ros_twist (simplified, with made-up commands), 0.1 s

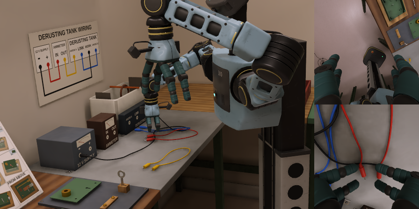R 313 -426 31, 0 0 -100, 5 100 0, 29, tips 19 -23 109, 19 23 109, -19 23 109, -19 -22 109. L 361 359 408, 0 0 -100, 43 -90 0, 112, tips 19 66 131, 19 -66 131, -19 -66 131, -19 66 131. Base. Camera 506 1359 664, -12 -96 -27, -99 14 -7

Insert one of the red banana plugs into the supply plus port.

right_twist: {linear: {x: 0.058, y: 0.095, z: 0.068}, angular: {x: 0.00, y: 0.00, z: 0.00}}
right_gripper: {position: 0.029}
right_thumb: {thumb_x: 0.000, thumb_y: 0.000, thumb_z: 0.000}
right_index: {index_x: 0.000, index_y: 0.000, index_z: 0.000}
right_middle: {middle_x: 0.000, middle_y: 0.000, middle_z: 0.000}
right_ring: {ring_x: 0.000, ring_y: 0.000, ring_z: 0.000}
left_twist: {linear: {x: 0.000, y: 0.000, z: 0.000}, angular: {x: 0.00, y: 0.00, z: 0.00}}
left_gripper: {position: 0.112}
left_thumb: {thumb_x: 0.000, thumb_y: 0.000, thumb_z: 0.000}
left_index: {index_x: 0.000, index_y: 0.000, index_z: 0.000}
left_middle: {middle_x: 0.000, middle_y: 0.000, middle_z: 0.000}
left_ring: {ring_x: 0.000, ring_y: 0.000, ring_z: 0.000}
cmd_vel: {linear: {x: 0.000, y: 0.000}, angular: {z: 0.00}}
